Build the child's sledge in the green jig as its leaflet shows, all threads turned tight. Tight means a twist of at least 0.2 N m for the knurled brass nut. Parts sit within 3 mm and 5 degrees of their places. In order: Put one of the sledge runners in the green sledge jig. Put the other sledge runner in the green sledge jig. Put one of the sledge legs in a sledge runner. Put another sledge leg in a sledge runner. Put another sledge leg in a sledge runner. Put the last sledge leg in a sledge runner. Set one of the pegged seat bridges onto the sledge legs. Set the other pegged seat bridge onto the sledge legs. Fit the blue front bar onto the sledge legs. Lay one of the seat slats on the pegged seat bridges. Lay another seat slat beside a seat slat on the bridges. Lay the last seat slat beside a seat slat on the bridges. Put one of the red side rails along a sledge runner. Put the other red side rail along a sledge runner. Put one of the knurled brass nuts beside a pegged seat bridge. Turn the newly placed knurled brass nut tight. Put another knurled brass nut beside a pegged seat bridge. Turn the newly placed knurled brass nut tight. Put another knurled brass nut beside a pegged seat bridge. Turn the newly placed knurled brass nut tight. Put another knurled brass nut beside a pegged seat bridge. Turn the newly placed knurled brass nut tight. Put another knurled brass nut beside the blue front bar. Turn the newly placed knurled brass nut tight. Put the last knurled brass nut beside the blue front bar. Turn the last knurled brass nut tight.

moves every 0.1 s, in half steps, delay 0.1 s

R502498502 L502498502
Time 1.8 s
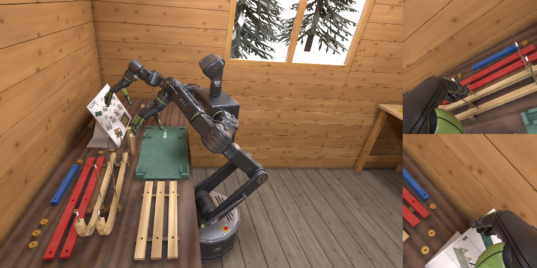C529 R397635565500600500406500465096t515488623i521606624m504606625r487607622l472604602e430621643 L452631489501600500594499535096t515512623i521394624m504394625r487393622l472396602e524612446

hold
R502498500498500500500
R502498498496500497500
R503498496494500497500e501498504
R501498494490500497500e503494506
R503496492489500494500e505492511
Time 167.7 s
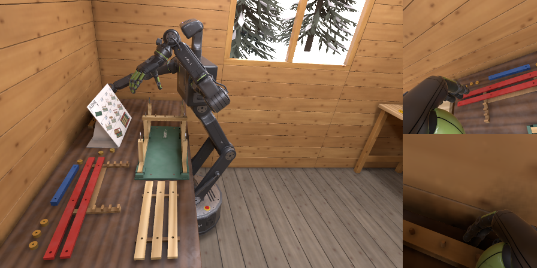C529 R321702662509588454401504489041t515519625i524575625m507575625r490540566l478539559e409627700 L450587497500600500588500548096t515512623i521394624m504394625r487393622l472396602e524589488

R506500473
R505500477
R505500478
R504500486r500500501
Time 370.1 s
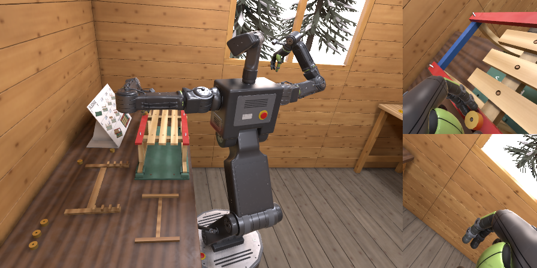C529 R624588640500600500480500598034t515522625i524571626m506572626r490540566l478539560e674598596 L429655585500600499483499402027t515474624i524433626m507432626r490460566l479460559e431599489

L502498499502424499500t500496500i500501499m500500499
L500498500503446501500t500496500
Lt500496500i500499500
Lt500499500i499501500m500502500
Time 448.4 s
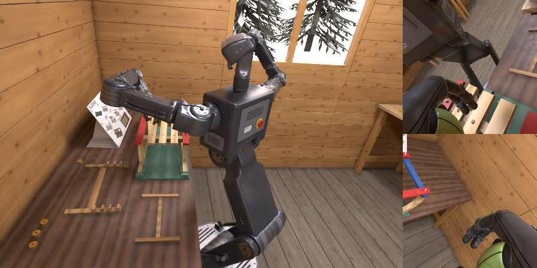C529 R556589623500600500441500581034t515522625i524571626m506572626r490540566l478539560e620597603 L449636521500600500410500544033t515477625i524429626m506429626r490460566l478461560e428581462

hold
hold
hold
hold
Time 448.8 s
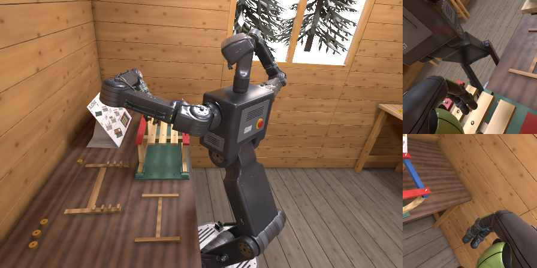C529 R556588622500600500441499581034t515522625i524571626m506572626r490540566l478539560e620597603 L449636520500600500410500544033t515477625i524429626m506429626r490460566l478461560e428581461

hold
L489506483500488500500t500502500i500498500m500499500
L474514466500476500500
L456524447502460500500
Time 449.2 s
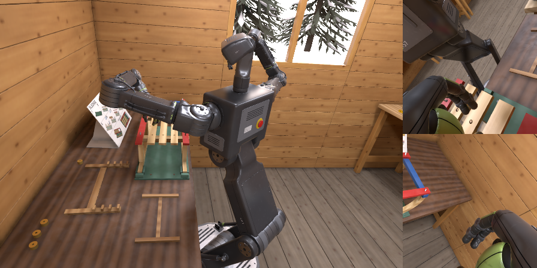C529 R556588622500600500441500581034t515522625i524571626m506572626r490540566l478539560e620597603 L448637518500600500408500538034t515478625i524428626m506428626r490460566l478461560e428581460

L445532434502448500500e500522408
L434538422500440500500e507528397
L432540420500436500500e515530397
L430542419500434500500e523536396
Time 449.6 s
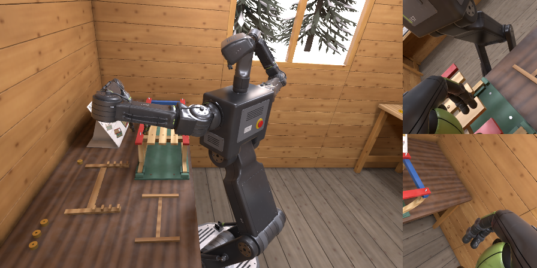C529 R555588622500600500441500581034t515522625i524571626m506572626r490540566l478539560e620597603 L435644504500600500400500500036t515479625i524427626m506428626r490460566l478461560e428586441

L430540419500436500500e529532404
L434540422500438500500e532532416
L441534430500444500500e531526432
L452528443500454500500e526522448
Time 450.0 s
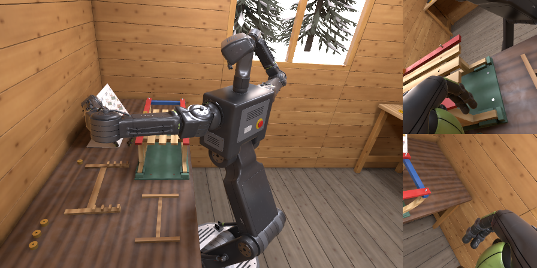C529 R555588622500600500441500581034t515522625i524571626m506572626r490540566l478539560e620597603 L421653488500600500411500455036t515479625i524427626m506428626r490460566l478461560e434593420

L459524451500460502500e523516460
L456526449500458502500
L448530439500450502500
L441536428500442500500
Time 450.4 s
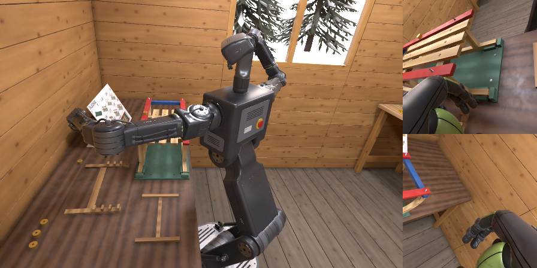C529 R555588622500600500441500581034t515522625i524571626m506572626r490540566l478539560e620597603 L411660477500600500430500428036t515479625i524427626m506428626r490460566l478461560e440597410

L436538422500438500500
L439534428500442502500
L447530435500450502500
L456526447500456502500
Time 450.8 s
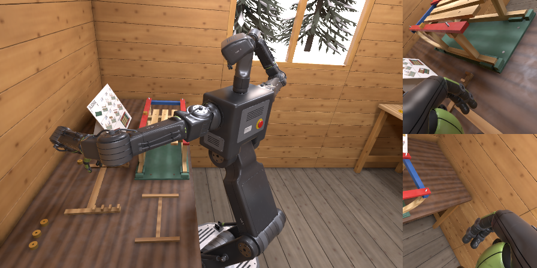C529 R555588622500600500441500581034t515522625i524571626m506572626r490540566l478539560e620597603 L398668461500600500467500406036t515479625i524427626m506428626r490460566l478461560e446601402

L459524453500460502500
L452528445500454500500
L445532436500446500500
L439538426500440500500
